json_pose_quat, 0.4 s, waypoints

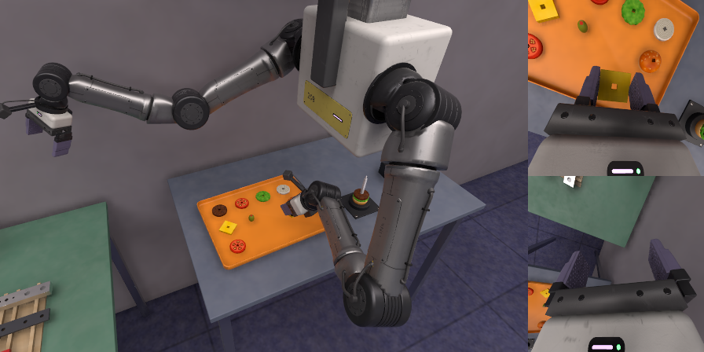R 768 -290 389, 44 -8 -89, 51 -80 33, 94. L 144 -34 113, 20 -64 -74, -95 -30 0, 47. Base. Camera 525 584 846, -32 -70 -64, -91 41 0
{"right": {"position": [0.768, -0.290, 0.389], "rotation": [0.110, 0.925, 0.300, 0.205], "gripper": 0.094}, "left": {"position": [0.144, -0.034, 0.113], "rotation": [0.211, 0.752, -0.553, 0.291], "gripper": 0.047}, "base": [0.000, 0.000, 0.000]}

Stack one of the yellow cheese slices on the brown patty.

{"left": {"position": [-0.010, -0.034, 0.161], "rotation": [0.239, 0.694, -0.623, 0.271], "gripper": 0.037}}
